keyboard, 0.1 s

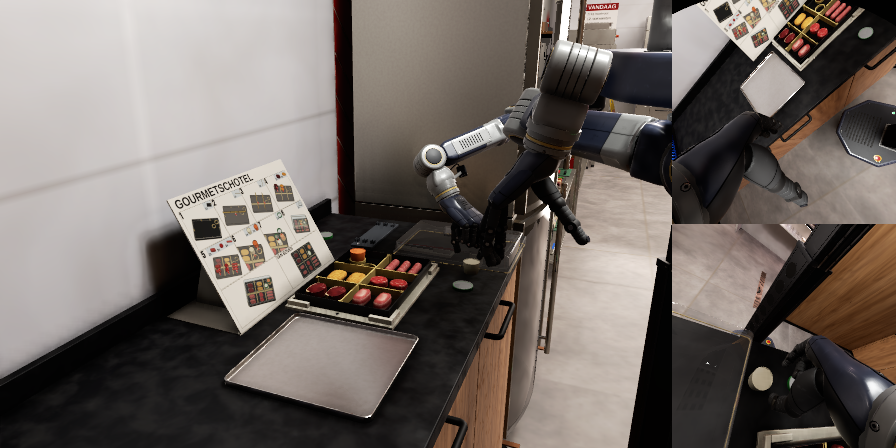R 307 485 1242, -1 100 0, 69 1 -72, 29, tips 15 16 124, 15 77 125, 6 43 74, -10 40 66, -22 39 59. L 274 277 722, 32 93 -20, 79 -37 -48, 96, tips 15 12 123, 21 -106 124, 4 -106 125, -13 -107 122, -28 -104 102. Base. Camera 549, -1 31 95, 100 3 0

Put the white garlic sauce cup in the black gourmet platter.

R> d4 f6 w3 z2 thumb 0 -2 0 index 0 2 0
